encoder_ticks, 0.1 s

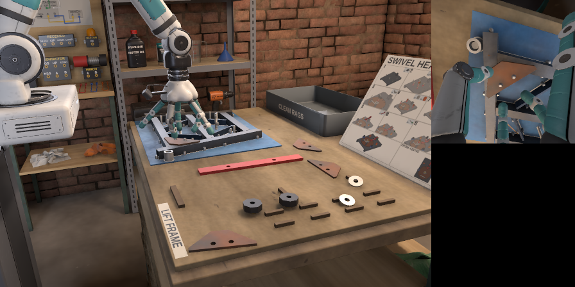R joints -6 17 129 -2 35 -43, 450 39 79, -3 -2 -100, 64 77 -3, 65, tips 0 -39 147, 113 -37 129, 24 33 146, -24 33 147, -113 -37 129. Torso joints 694. Base. Camera 258 -982 394, 26 91 -33, 96 -29 -4
1978,2245,3518,2028,2447,1562,65,0,-39,147,113,-37,129,24,33,146,-24,33,147,-113,-37,129,694,0,0,2048

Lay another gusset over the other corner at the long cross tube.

2051,2219,3538,2040,2433,1508,65,0,-41,146,112,-37,129,25,34,146,-24,33,147,-113,-37,129,694,0,0,2048
